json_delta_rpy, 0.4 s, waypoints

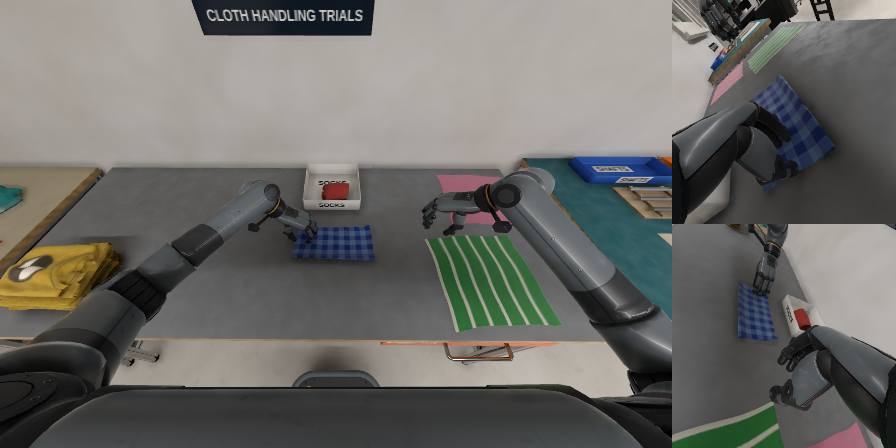R 504 -287 961, 0 -1 -100, 60 80 -1, 34, tips 17 22 123, 26 72 125, 6 72 125, -15 72 121. L 558 118 827, 1 0 -100, 3 100 0, 30, tips 17 -24 124, 26 -70 125, 6 -71 125, -15 -71 121. Base. Head 0 52. Camera 125 0 1461, 62 0 -79, 0 -100 0

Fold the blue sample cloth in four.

{"right": {"position": {"x": 0.0, "y": 0.1, "z": 0.0}, "thumb": {"thumb_x": 0.1, "thumb_y": 0.0, "thumb_z": 0.0}, "index": {"index_x": -0.2, "index_y": 0.1, "index_z": 0.0}, "middle": {"middle_x": 0.0, "middle_y": 0.1, "middle_z": 0.0}, "ring": {"ring_x": 0.2, "ring_y": 0.1, "ring_z": 0.0}}, "left": {"position": {"x": 0.3, "y": 0.3, "z": -9.2}, "thumb": {"thumb_x": -0.1, "thumb_y": 0.9, "thumb_z": 0.1}, "index": {"index_x": -0.1, "index_y": -0.8, "index_z": -0.5}, "middle": {"middle_x": 0.0, "middle_y": 0.8, "middle_z": 0.1}, "ring": {"ring_x": 0.1, "ring_y": -0.1, "ring_z": 0.0}}, "head": {"pan": 0.1, "tilt": 0.0}}
